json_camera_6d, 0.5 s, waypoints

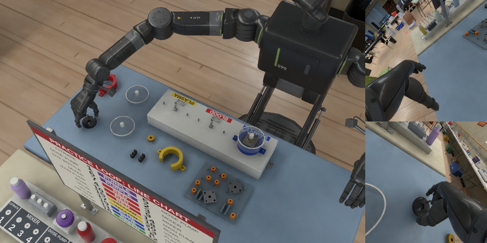R -381 -7 1457, -1 60 80, -71 56 -43, 44, tips 15 6 125, 15 88 126, 6 44 74, -10 40 66, -22 40 59. L 514 198 1116, 0 59 81, 53 -69 50, 96, tips 15 12 123, 21 -106 124, 4 -106 125, -13 -107 122, -28 -104 102. Base. Camera 1200, 0 -59 -81
{"right": {"position": [-0.381, -0.007, 1.457], "rotation": [0.708, 0.573, -0.414, -0.707, 0.564, -0.428], "gripper": 0.044, "thumb": [0.015, 0.006, 0.125], "index": [0.015, 0.088, 0.126], "middle": [0.006, 0.044, 0.074], "ring": [-0.010, 0.040, 0.066], "little": [-0.022, 0.040, 0.059]}, "left": {"position": [0.514, 0.198, 1.116], "rotation": [-0.851, -0.426, 0.307, 0.525, -0.690, 0.498], "gripper": 0.096, "thumb": [0.015, 0.012, 0.123], "index": [0.021, -0.106, 0.124], "middle": [0.004, -0.106, 0.125], "ring": [-0.013, -0.107, 0.122], "little": [-0.028, -0.104, 0.102]}, "base": [0.000, 0.000, 0.000]}

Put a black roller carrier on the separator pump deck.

{"right": {"position": [-0.380, 0.000, 1.468], "rotation": [0.708, 0.573, -0.414, -0.706, 0.564, -0.428], "gripper": 0.044, "thumb": [0.014, 0.006, 0.125], "index": [0.015, 0.087, 0.125], "middle": [0.006, 0.044, 0.075], "ring": [-0.010, 0.040, 0.066], "little": [-0.021, 0.040, 0.059]}, "left": {"position": [0.515, 0.198, 1.116], "rotation": [-0.851, -0.426, 0.308, 0.525, -0.690, 0.499], "gripper": 0.096, "thumb": [0.015, 0.012, 0.123], "index": [0.021, -0.106, 0.124], "middle": [0.004, -0.106, 0.125], "ring": [-0.013, -0.107, 0.122], "little": [-0.028, -0.104, 0.102]}, "base": [0.000, 0.000, 0.000]}
